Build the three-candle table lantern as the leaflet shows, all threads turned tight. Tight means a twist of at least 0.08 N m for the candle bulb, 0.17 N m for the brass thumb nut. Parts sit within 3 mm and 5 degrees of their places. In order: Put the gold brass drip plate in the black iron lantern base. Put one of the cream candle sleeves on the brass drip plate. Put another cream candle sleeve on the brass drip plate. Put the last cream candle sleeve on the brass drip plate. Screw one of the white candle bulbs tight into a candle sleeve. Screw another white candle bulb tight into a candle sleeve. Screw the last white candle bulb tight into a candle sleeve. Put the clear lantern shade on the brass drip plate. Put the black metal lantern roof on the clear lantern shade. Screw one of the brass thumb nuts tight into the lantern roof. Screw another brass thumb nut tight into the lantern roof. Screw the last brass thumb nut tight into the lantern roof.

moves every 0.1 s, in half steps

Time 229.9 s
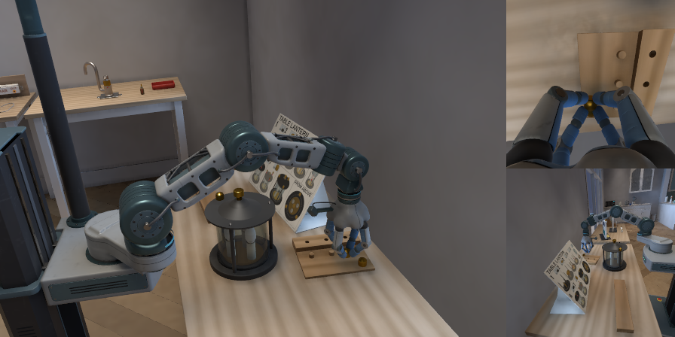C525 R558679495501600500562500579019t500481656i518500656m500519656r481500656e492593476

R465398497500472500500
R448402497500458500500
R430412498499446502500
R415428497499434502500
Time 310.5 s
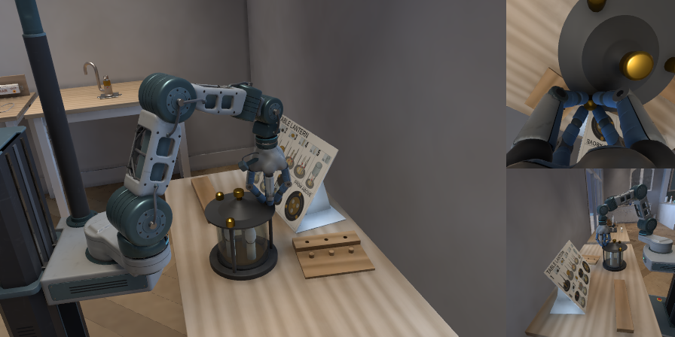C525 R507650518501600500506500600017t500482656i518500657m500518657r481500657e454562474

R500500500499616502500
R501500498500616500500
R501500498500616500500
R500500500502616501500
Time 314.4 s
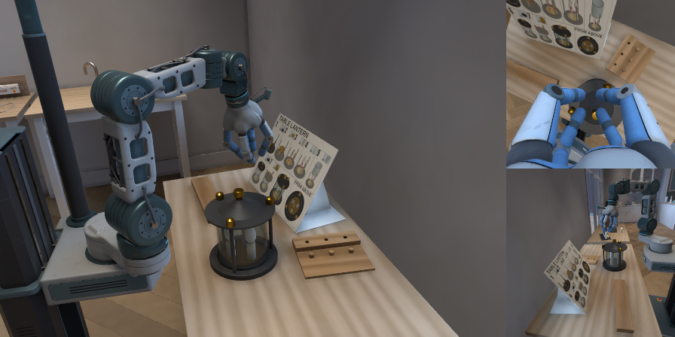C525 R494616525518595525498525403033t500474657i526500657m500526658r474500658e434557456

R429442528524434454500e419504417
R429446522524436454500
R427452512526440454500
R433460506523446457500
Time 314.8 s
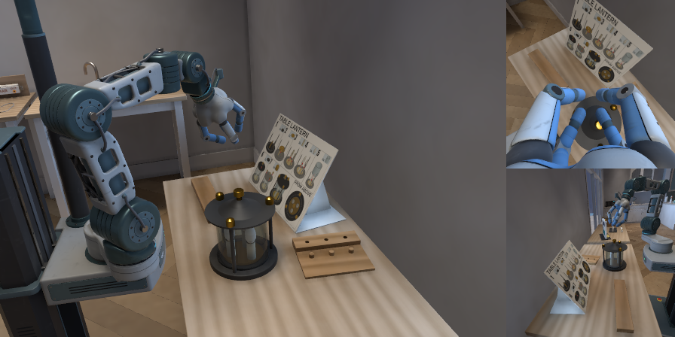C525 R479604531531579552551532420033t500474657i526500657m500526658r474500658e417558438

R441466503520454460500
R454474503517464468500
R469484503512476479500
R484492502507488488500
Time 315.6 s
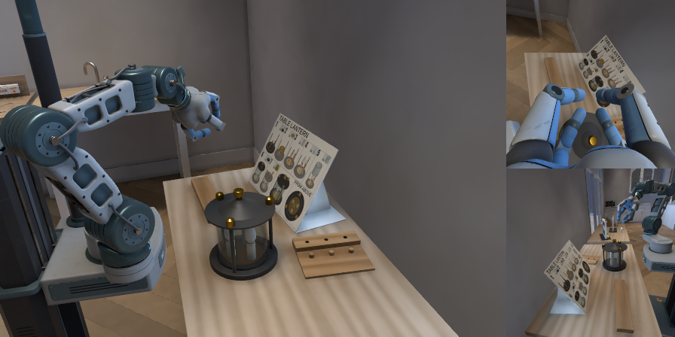C525 R469597532533563571578524443033t500474657i526500657m500526658r474500658e407563427

hold
hold
hold
hold
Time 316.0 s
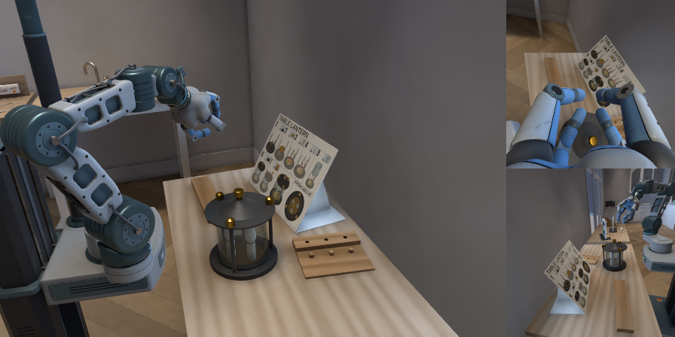C525 R469597532532563571578524443033t500474657i526500657m500526658r474500658e407563427

hold
hold
hold
hold
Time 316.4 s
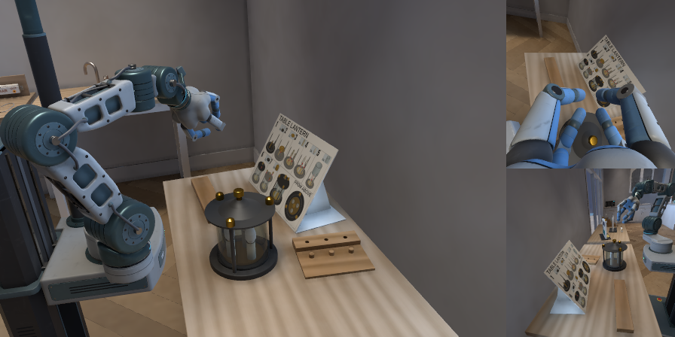C525 R469597532532563571578524443033t500474657i526500657m500526658r474500658e407563427

done
